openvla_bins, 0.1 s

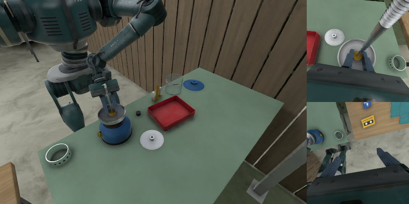R -552 -60 250, 0 76 65, -76 42 -50, 110. L -173 35 616, 29 96 2, -90 28 -32, 25. Base. Camera 570, 0 -76 -65

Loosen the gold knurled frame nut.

128 128 128 128 128 128 255 127 128 128 128 101 104 44 128 128 128
